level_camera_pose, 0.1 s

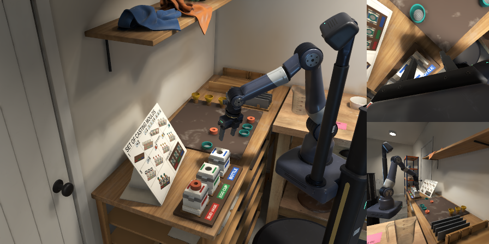R 198 894 1420, -12 98 16, 82 0 57, 62. Base. Camera 1050, 0 50 87, 100 1 0
R549723605488598516582500557062 B500500500

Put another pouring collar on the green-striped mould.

R556726619493599512585500553062
